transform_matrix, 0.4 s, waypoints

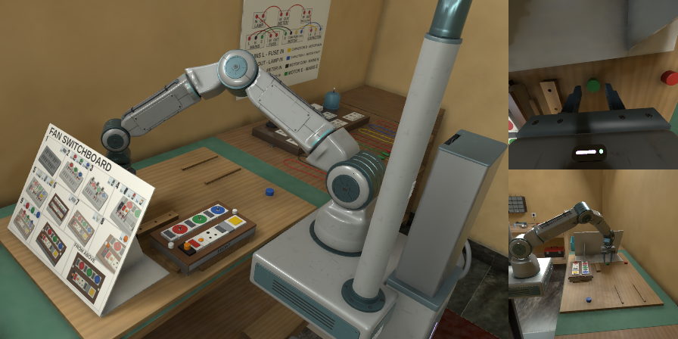R 602 275 873, 0 0 -100, 100 -1 0, 44. Base. Camera -274 821 1578, 53 -69 -48, -75 -65 10
matrix: 0.014 1.000 -0.003 0.602 1.000 -0.014 0.003 0.275 0.003 -0.003 -1.000 0.873; gripper: 0.044
base: 0.000 0.000 0.000

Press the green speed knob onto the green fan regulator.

matrix: 0.016 1.000 -0.001 0.602 1.000 -0.016 0.005 0.274 0.005 -0.001 -1.000 0.853
